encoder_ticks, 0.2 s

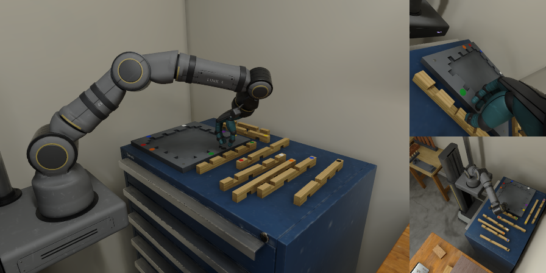R joints 21 44 -19 62 43 99 -128, 484 -165 61, 0 0 -100, 2 100 0, 20, tips 13 24 104, 18 55 105, 3 56 105. Torso joints 575. Base. Camera -91 -718 390, 62 70 -36, 74 -67 -3
2291,2551,1832,2749,2533,3179,588,20,13,24,104,18,55,105,3,56,105,575,0,0,2048

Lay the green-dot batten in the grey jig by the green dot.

2287,2563,1837,2748,2528,3168,577,22,12,22,104,18,57,105,4,57,105,575,0,0,2048
